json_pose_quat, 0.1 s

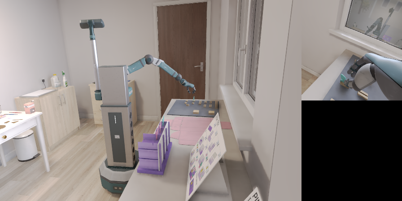R 324 -701 113, 36 -10 -93, -11 -99 6, 16, tips 15 31 124, 21 62 125, 4 63 125. Base. Camera -1891 -677 669, 94 18 -28, 17 -98 -5
{"arm": {"position": [0.324, -0.701, 0.113], "rotation": [0.040, 0.980, -0.049, 0.188], "gripper": 0.016, "thumb": [0.015, 0.031, 0.124], "index": [0.021, 0.062, 0.125], "middle": [0.004, 0.063, 0.125]}, "base": [0.000, 0.000, 0.000]}

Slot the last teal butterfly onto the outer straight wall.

{"arm": {"position": [0.322, -0.723, 0.100], "rotation": [0.039, 0.983, -0.040, 0.176], "index": [0.022, 0.062, 0.126], "middle": [0.004, 0.062, 0.125]}}
